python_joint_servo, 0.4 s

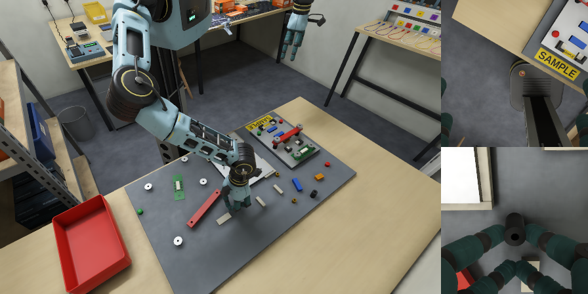R joints 57 59 -95 78 75 -59 56, 437 -400 43, -5 -8 -100, 86 -50 0, 12, tips 18 -14 130, 19 15 131, -19 7 131, -19 -5 131. L joints 96 52 -97 113 -87 87 -29, 436 182 315, 0 0 -100, 0 -100 0, 112, tips 19 66 131, 19 -66 131, -19 -66 131, -19 66 131. Torso joints 865. Base. Camera 550 -733 716, -29 60 -75, 91 42 -1
right.servo_j([1.003, 1.027, -1.652, 1.362, 1.310, -1.032, 0.970])
right.gripper.move(0.012)
right.move_thumb(0.018, -0.014, 0.130)
right.move_index(0.019, 0.015, 0.131)
right.move_middle(-0.019, 0.007, 0.131)
right.move_ring(-0.019, -0.005, 0.131)
left.servo_j([1.680, 0.906, -1.684, 1.974, -1.520, 1.519, -0.507])
left.gripper.move(0.112)
left.move_thumb(0.019, 0.066, 0.131)
left.move_index(0.019, -0.066, 0.131)
left.move_middle(-0.019, -0.066, 0.131)
left.move_ring(-0.019, 0.066, 0.131)
torso.move(0.865)
base.move(0.000, 0.000, 0.000)

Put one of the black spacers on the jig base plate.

right.servo_j([1.015, 1.046, -1.647, 1.391, 1.308, -1.050, 0.977])
right.gripper.move(0.000)
right.move_thumb(0.018, -0.002, 0.125)
right.move_index(0.019, -0.004, 0.122)
right.move_middle(-0.019, -0.011, 0.121)
right.move_ring(-0.019, 0.013, 0.120)
